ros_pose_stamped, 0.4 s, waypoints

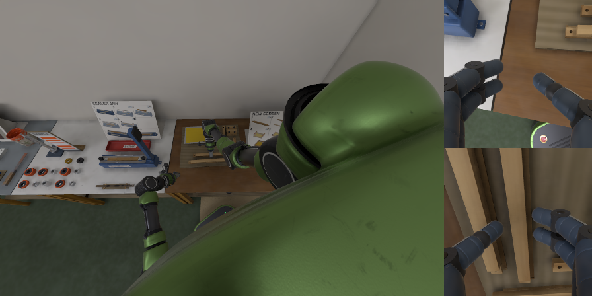R 506 -263 858, 0 0 -100, 83 -55 0, 31, tips 0 -24 145, 12 23 147, -12 24 146. L 493 38 964, 55 -15 -82, -51 -84 -19, 31, tips 0 24 146, 12 -24 147, -12 -24 147. Base. Head -37 62. Camera 85 -39 1812, 37 -28 -88, -60 -80 0
right_pose: {position: {x: 0.5063, y: -0.2628, z: 0.8580}, orientation: {x: 0.881, y: 0.473, z: -0.001, w: 0.000}}
right_gripper: {position: 0.0306}
right_thumb: {thumb_x: 0.0000, thumb_y: -0.0244, thumb_z: 0.1455}
right_index: {index_x: 0.0115, index_y: 0.0230, index_z: 0.1467}
right_middle: {middle_x: -0.0115, middle_y: 0.0237, middle_z: 0.1463}
left_pose: {position: {x: 0.4926, y: 0.0383, z: 0.9641}, orientation: {x: -0.911, y: 0.285, z: -0.300, w: 0.012}}
left_gripper: {position: 0.0310}
left_thumb: {thumb_x: 0.0000, thumb_y: 0.0245, thumb_z: 0.1456}
left_index: {index_x: 0.0115, index_y: -0.0236, index_z: 0.1467}
left_middle: {middle_x: -0.0115, middle_y: -0.0236, middle_z: 0.1467}
base: {forward: 0.0000, left: 0.0000, turn_left: 0.000}
head: {pan: -0.644, tilt: 1.081}

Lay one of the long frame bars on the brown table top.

right_pose: {position: {x: 0.5067, y: -0.2640, z: 0.8313}, orientation: {x: 0.881, y: 0.473, z: -0.001, w: 0.001}}
right_gripper: {position: 0.0308}
right_thumb: {thumb_x: 0.0000, thumb_y: -0.0249, thumb_z: 0.1449}
right_index: {index_x: 0.0115, index_y: 0.0233, index_z: 0.1468}
right_middle: {middle_x: -0.0115, middle_y: 0.0236, middle_z: 0.1464}
left_pose: {position: {x: 0.4930, y: 0.0382, z: 0.9640}, orientation: {x: -0.911, y: 0.284, z: -0.299, w: 0.011}}
left_gripper: {position: 0.0308}
left_thumb: {thumb_x: 0.0000, thumb_y: 0.0243, thumb_z: 0.1451}
left_index: {index_x: 0.0115, index_y: -0.0234, index_z: 0.1462}
left_middle: {middle_x: -0.0115, middle_y: -0.0234, middle_z: 0.1462}
base: {forward: 0.0001, left: 0.0001, turn_left: 0.000}
